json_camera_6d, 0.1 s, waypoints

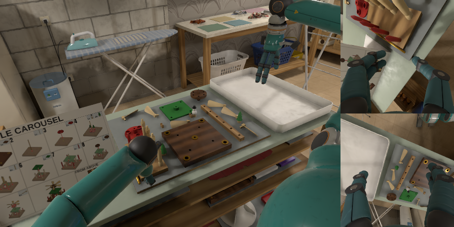R 376 -157 867, 8 83 55, -66 46 -60, 126, tips 0 -75 146, 12 74 147, -12 74 147. L -106 191 759, -17 43 89, 69 69 -20, 57, tips 0 42 146, 12 -32 147, -12 -32 147. Base. Camera 671, -8 -83 -55
{"right": {"position": [0.376, -0.157, 0.867], "rotation": [0.749, 0.317, -0.582, -0.658, 0.458, -0.597], "gripper": 0.126, "thumb": [0.000, -0.075, 0.146], "index": [0.012, 0.074, 0.147], "middle": [-0.012, 0.074, 0.147]}, "left": {"position": [-0.106, 0.191, 0.759], "rotation": [0.701, -0.579, 0.416, 0.692, 0.692, -0.204], "gripper": 0.057, "thumb": [0.000, 0.042, 0.146], "index": [0.012, -0.032, 0.147], "middle": [-0.012, -0.032, 0.147]}, "base": [0.000, 0.000, 0.000]}

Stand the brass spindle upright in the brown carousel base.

{"right": {"position": [0.376, -0.157, 0.867], "rotation": [0.749, 0.317, -0.582, -0.658, 0.459, -0.597], "gripper": 0.126, "thumb": [0.000, -0.075, 0.146], "index": [0.012, 0.074, 0.147], "middle": [-0.012, 0.074, 0.147]}, "left": {"position": [-0.112, 0.202, 0.773], "rotation": [0.845, -0.410, 0.343, 0.496, 0.841, -0.218], "gripper": 0.051, "thumb": [0.000, 0.039, 0.146], "index": [0.012, -0.030, 0.147], "middle": [-0.012, -0.030, 0.147]}, "base": [0.000, 0.000, 0.000]}
